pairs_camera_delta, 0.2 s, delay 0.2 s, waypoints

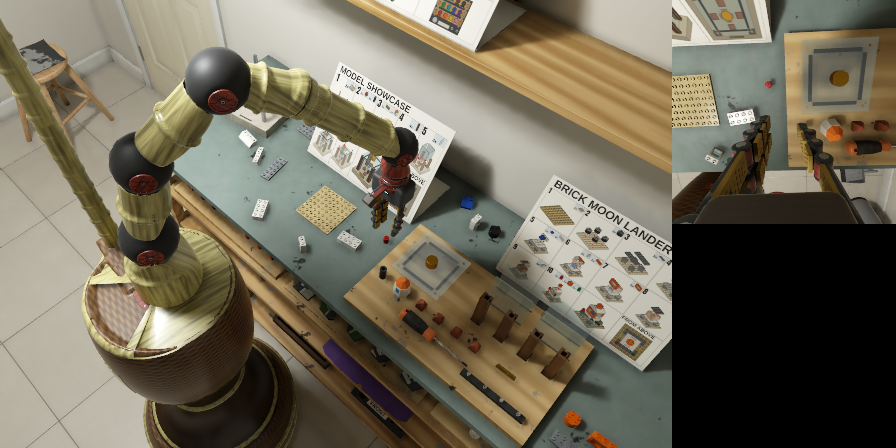R 129 0 1390, -1 59 81, 73 56 -40, 36. Base. Camera 1298, -1 -59 -81

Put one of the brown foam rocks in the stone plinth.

position x=+57 y=+102 z=-37 rotation rx=-2.3 ry=-1.5 rz=-0.6 | base forward=+0 left=+1 turn_left=+0.0
